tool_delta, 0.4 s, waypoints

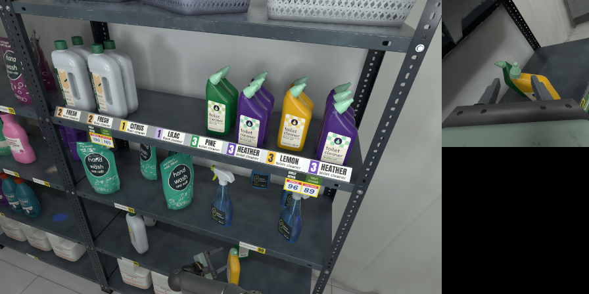R 43 1033 723, 78 20 60, 41 56 -72, 62. Base. Camera 1240, 2 54 84, 100 -3 0

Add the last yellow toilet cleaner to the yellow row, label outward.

R499499566499501500500 B500500500
